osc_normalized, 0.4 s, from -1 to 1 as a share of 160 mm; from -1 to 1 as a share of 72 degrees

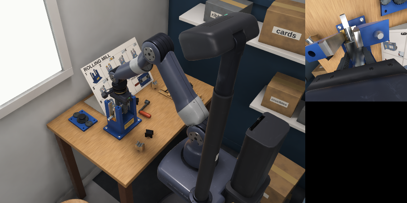R 541 28 124, 0 1 -100, 100 8 0, 42. Base. Camera -315 681 1171, 51 -52 -68, -72 -69 0

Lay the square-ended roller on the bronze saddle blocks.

[0.000, 0.004, -0.023, 0.000, 0.000, 0.000, 0.00, 0.000, 0.000, 0.000]
